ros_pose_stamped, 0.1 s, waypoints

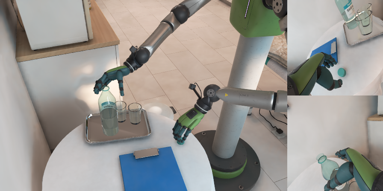R 718 183 215, 28 81 -51, 94 -33 0, 96, tips 15 -12 123, 21 106 124, 4 106 125, -13 107 122, -28 104 102. L 413 318 55, 5 1 -100, -92 -39 -5, 53, tips 15 -14 124, 21 -82 126, 4 -82 125, -12 -83 122, -27 -82 111. Camera 674 1051 896, -9 -77 -64, -99 13 -1
right_pose: {position: {x: 0.7177, y: 0.1825, z: 0.2145}, orientation: {x: -0.708, y: -0.504, z: -0.404, w: 0.285}}
right_gripper: {position: 0.0960}
right_thumb: {thumb_x: 0.0149, thumb_y: -0.0121, thumb_z: 0.1231}
right_index: {index_x: 0.0211, index_y: 0.1057, index_z: 0.1242}
right_middle: {middle_x: 0.0039, middle_y: 0.1063, middle_z: 0.1253}
right_ring: {ring_x: -0.0125, ring_y: 0.1067, ring_z: 0.1216}
right_little: {little_x: -0.0281, little_y: 0.1044, little_z: 0.1022}
left_pose: {position: {x: 0.4132, y: 0.3178, z: 0.0553}, orientation: {x: -0.832, y: 0.554, z: -0.016, w: 0.019}}
left_gripper: {position: 0.0533}
left_thumb: {thumb_x: 0.0147, thumb_y: -0.0136, thumb_z: 0.1244}
left_index: {index_x: 0.0210, index_y: -0.0817, index_z: 0.1256}
left_middle: {middle_x: 0.0042, middle_y: -0.0820, middle_z: 0.1253}
left_ring: {ring_x: -0.0124, ring_y: -0.0832, ring_z: 0.1216}
left_little: {little_x: -0.0267, little_y: -0.0823, little_z: 0.1110}

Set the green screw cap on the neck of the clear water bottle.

right_pose: {position: {x: 0.7258, y: 0.2067, z: 0.1995}, orientation: {x: -0.699, y: -0.510, z: -0.406, w: 0.294}}
right_thumb: {thumb_x: 0.0149, thumb_y: -0.0120, thumb_z: 0.1231}
left_pose: {position: {x: 0.4181, y: 0.3172, z: 0.0253}, orientation: {x: -0.832, y: 0.554, z: -0.010, w: 0.013}}
left_gripper: {position: 0.0562}
left_thumb: {thumb_x: 0.0146, thumb_y: -0.0110, thumb_z: 0.1245}
left_index: {index_x: 0.0210, index_y: -0.0825, index_z: 0.1256}
left_middle: {middle_x: 0.0041, middle_y: -0.0823, middle_z: 0.1253}
left_little: {little_x: -0.0281, little_y: -0.0865, little_z: 0.1095}
